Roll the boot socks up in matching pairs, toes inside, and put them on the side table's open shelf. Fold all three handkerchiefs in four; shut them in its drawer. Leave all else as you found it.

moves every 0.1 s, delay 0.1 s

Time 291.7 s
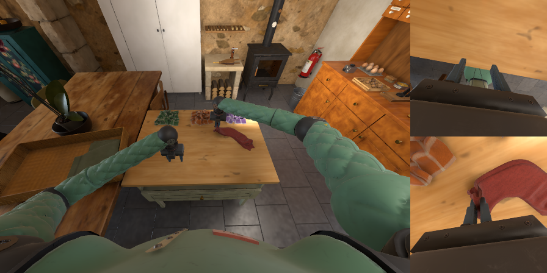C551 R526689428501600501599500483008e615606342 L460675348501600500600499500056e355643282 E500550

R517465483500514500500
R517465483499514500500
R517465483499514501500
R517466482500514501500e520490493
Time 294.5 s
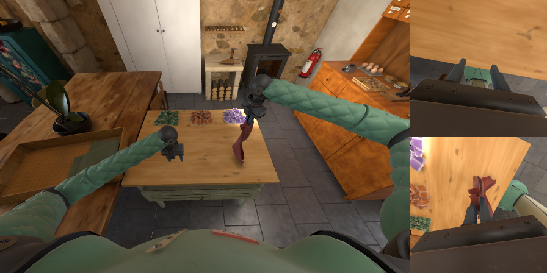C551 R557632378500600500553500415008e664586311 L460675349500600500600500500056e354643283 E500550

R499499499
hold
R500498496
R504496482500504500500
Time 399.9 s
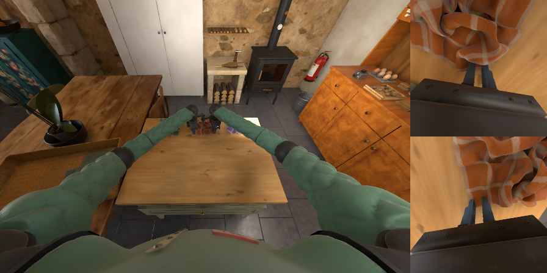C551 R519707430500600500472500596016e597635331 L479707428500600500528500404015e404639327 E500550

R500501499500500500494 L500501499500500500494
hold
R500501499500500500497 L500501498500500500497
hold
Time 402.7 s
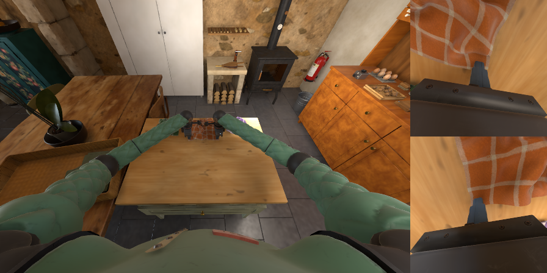C551 R525707413499600501493499600000e610641319 L472707413500600501507501400000e388641317 E500550

R503501493 L497501493499502500500
R501501496499501500500
hold
hold
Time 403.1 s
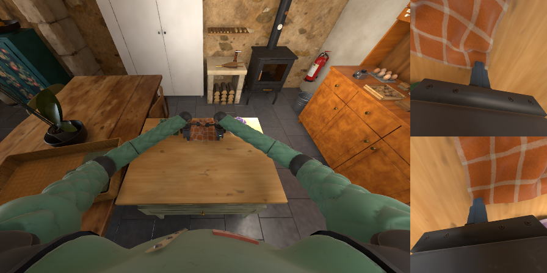C551 R526707411500600500496500600000e612642318 L471707411500600500503500400000e386641316 E500550

R499497498 L501497499
R499494498500500500530 L501494499500500501530
R500493500 L500493500
R500493502500500500540 L500494501501500500540
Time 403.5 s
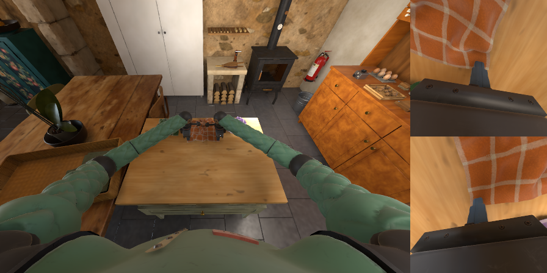C551 R526707410500600500496500600000e612642317 L471707410500600500503500400000e386641316 E500550

R499495504500500500540 L502496503500500500540
R498497506501500500521 L503497505500500500528
R498499506 L502498506
R499499505500500500500 L500499505
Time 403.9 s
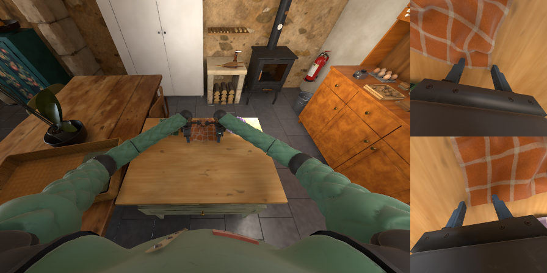C551 R525705412500600500496500600060e611641319 L471705412500600500503500400060e387640318 E500550

R500500503 L500500503
R501501500 L500500500
L500500499
R500500499 L500501499
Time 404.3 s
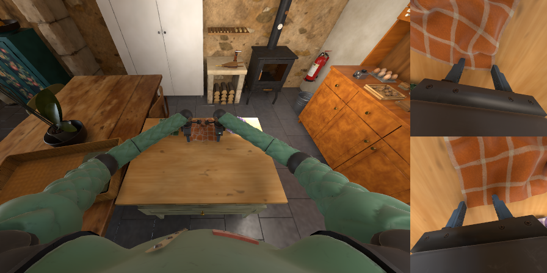C551 R525706414500600500497500600060e610641319 L471706414500600500503500400060e388640318 E500550

R500500499
hold
hold
hold
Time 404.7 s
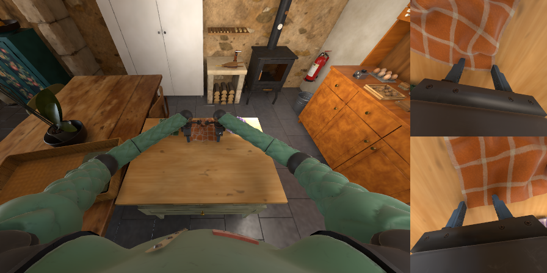C551 R525706414500600500496500600060e610641319 L471707414500600500503500400060e388640318 E500550

hold
R500499499
R500500499 L500499499
R500501500 L500500499
R501501500 L500502499
R501502499 L500502499
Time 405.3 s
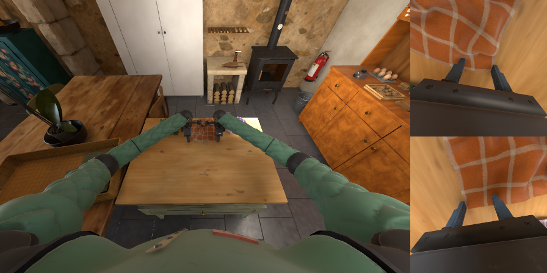C551 R525707414500600500496500600060e609641319 L471707414500600500503500400060e388640318 E500550

R501502499 L500502499
R500498499 L500498499
hold
hold
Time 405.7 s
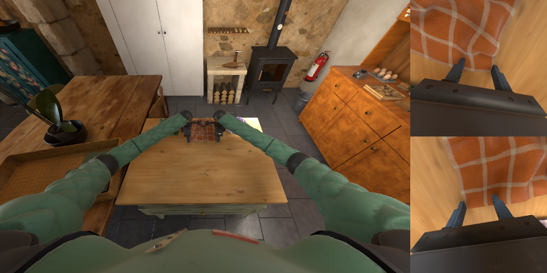C551 R525707414500600500496500600060e609641319 L471707414500600500503500400060e388641318 E500550

hold
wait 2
L500499499
R500500499 L500500499
R500501499500500500492 L500501499500500500491
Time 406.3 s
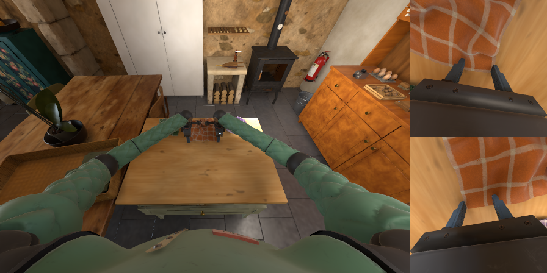C551 R525707414500600500496500600060e609641319 L471707414500600500503500400060e388641318 E500550

R500502499 L500502499
hold
hold
R500502499500500500495 L500502499500500500495
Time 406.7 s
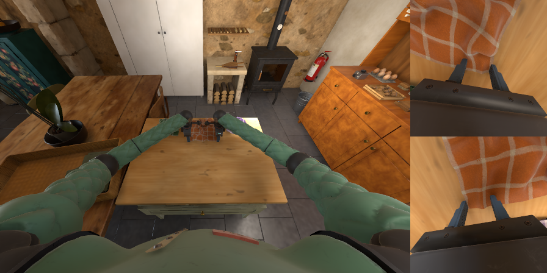C551 R525708415500600500496500600052e609641320 L471707414500600500503500400051e389641319 E500550

hold
hold
L500501499
R500501499500500500493 L500501499500500500494
hold
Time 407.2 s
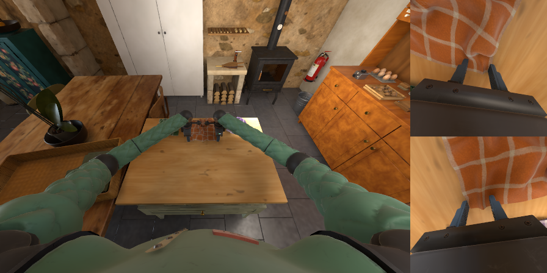C551 R525707415500600500496500600040e609641320 L471707414500600500503500400041e389641319 E500550

hold
hold
R501501498500500500494 L500501498500500500494
hold
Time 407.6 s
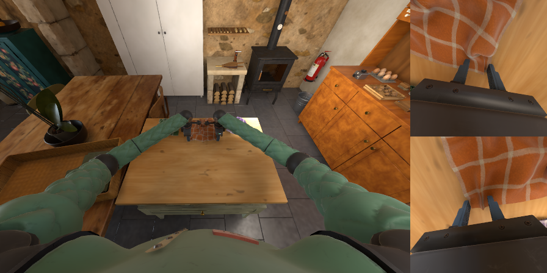C551 R525707414500600500496500600034e609641320 L471707414500600500503500400035e389641319 E500550

L500502499
hold
R500502499500500500494 L500501499500500500494
hold
R500501499
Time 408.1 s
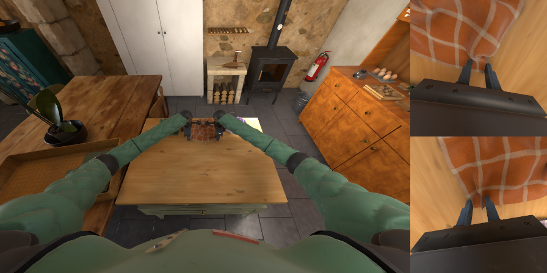C551 R525707415500600500496500600028e609641320 L471707414500600500503500400029e389641319 E500550

hold
R500501499500500500494 L500502498500500500493
hold
L500501498
hold
R500502498500500500494 L500502499500500500494
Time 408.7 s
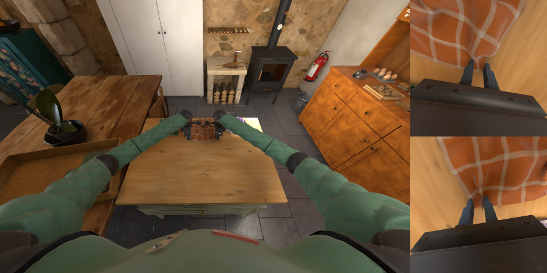C551 R525707415500600500496500600022e609641320 L471707414500600500503500400022e388641319 E500550

hold
R501501498
L500501498
R500502499500500500493 L500501498500500500494
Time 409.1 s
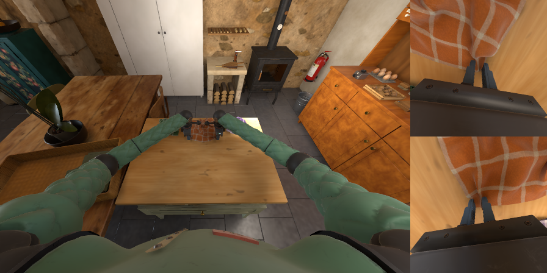C551 R525707414500600500496500600017e609641320 L471707414500600500503500400016e389641319 E500550

hold
L500502499
R500501498
R500501499500500500497 L500501499500500500496
R500501499500500500497
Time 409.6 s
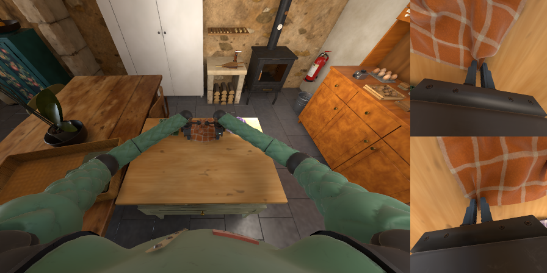C551 R525707415500600500496500600006e609641320 L471707414500600500503500400004e388641319 E500550

L500502499500500500504
hold
R501502499500500500495 L500501498500500500495
hold
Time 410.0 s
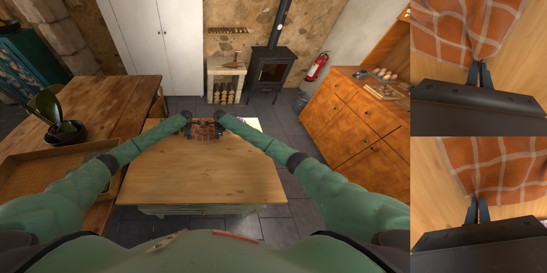C551 R525707415500600500496500600002e609641320 L471707414500600500503500400007e389641319 E500550

hold
R500501498
L501502499
hold
R501502499
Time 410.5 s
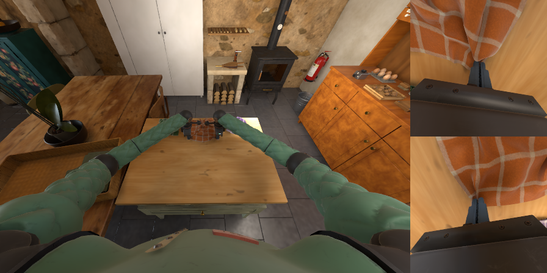C551 R525707414500600500496500600002e609641320 L471707414500600500503500400002e389641319 E500550

hold
hold
R501498498 L500498498
R502492498500501500500 L499492497
R502482497 L497482495
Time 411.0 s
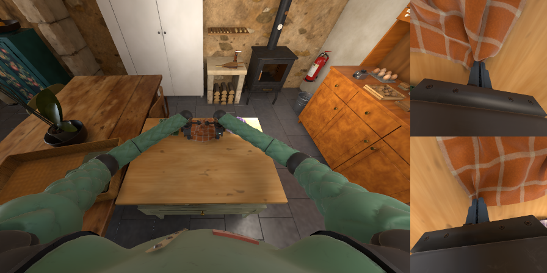C551 R526706414500600500497500600002e610641319 L471706413500600500503500400002e388640318 E500550

R502472494 L495472492
R501466490500501500500 L494466489
R500462487 L493462487500501500500
R500461486500501500500 L491460486
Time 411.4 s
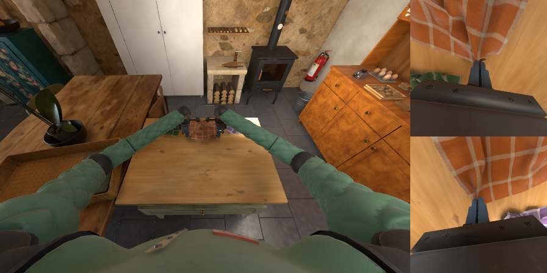C551 R526695411500600500498500600002e613639319 L469695410500600500503500400002e383638317 E500550

R500461485 L491461486500501500500
R499462484499501500500 L490463486500501500500
R498462483 L491463485499501500500
R497463482500501500500 L489463483499501500500
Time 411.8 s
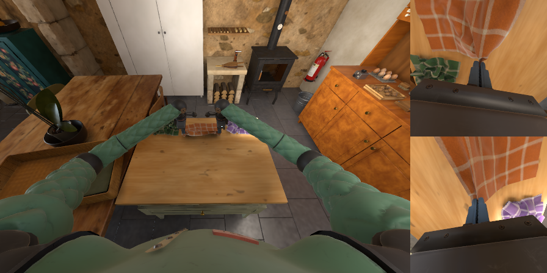C551 R526677404500600500499500600002e619635319 L464677404500600501501501400002e373633315 E500550

R496464481500501499500 L489464482
R494466479499501499500e502490508 L487466481500501500500
R492468477499501500500e508479513 L486468478
R489472475e512471517 L483472476
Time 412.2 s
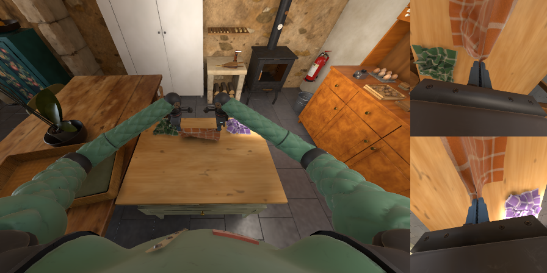C551 R522663395500600500501500600002e623630321 L459663396501600501500501400002e365629313 E500550

R488474474e508474516 L481474474e475481494
R485476472e504476515 L480476472e470472494
R484476471e501478515 L479476472e473477491
R484477471e500475517 L479477471
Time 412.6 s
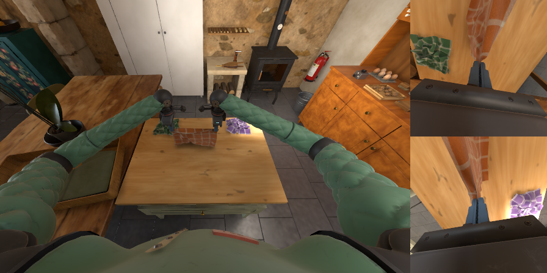C551 R516653385500600500501500600002e626622326 L452653386501600501500501400002e355622309 E500550

R484478471e501469519 L479477470e475479488
R484478470e499470519 L478478470e471470488
R485481469e494482514 L478481470e474475485
R484484469e492481515 L478484468
